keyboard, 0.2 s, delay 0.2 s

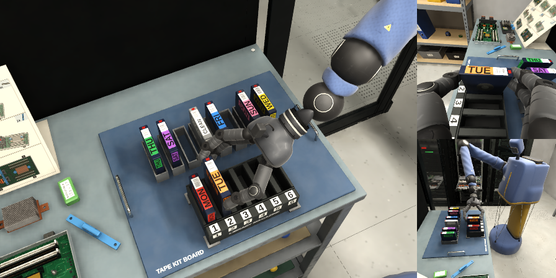R -8 749 392, -78 53 -33, -39 0 92, 95, tips 0 -61 176, 15 57 178, -15 57 178. Base. Camera 900, -4 84 55, 100 4 0

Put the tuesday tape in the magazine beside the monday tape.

> a1 f16 w1 x14
